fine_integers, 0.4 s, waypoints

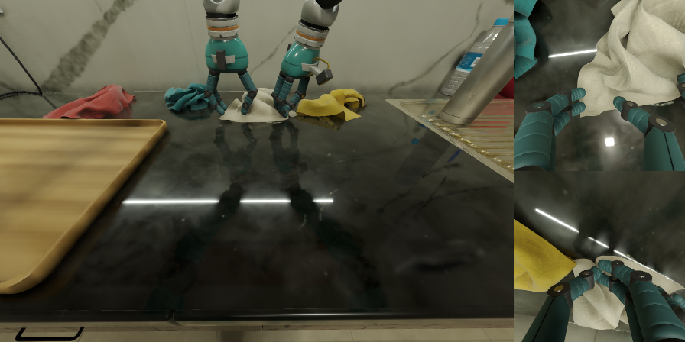R 635 -75 870, 18 17 -97, -55 83 5, 0, tips 0 -5 146, 12 6 147, -12 3 147. L 626 61 878, 11 -1 -99, -17 -99 -1, 39, tips 0 29 145, 12 -28 147, -12 -28 147. Base. Head 0 42. Camera 191 0 1052, 74 0 -67, 0 -100 0
63545,-7479,87004,-8379,27930,1699,0,0,-505,14632,1151,618,14668,-1151,340,14748,62586,6111,87785,-31249,2671,-1785,3944,0,2884,14543,1152,-2758,14663,-1152,-2782,14658,0,0,0,-5,7342

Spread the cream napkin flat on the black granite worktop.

63546,-7577,86697,-8385,27948,1671,0,0,1755,13311,1152,-1080,13836,-1152,-1642,13705,61875,5703,87255,-31306,1793,-1434,3936,0,2939,14516,1151,-2759,14655,-1151,-2746,14684,-1,15,0,-1,7338
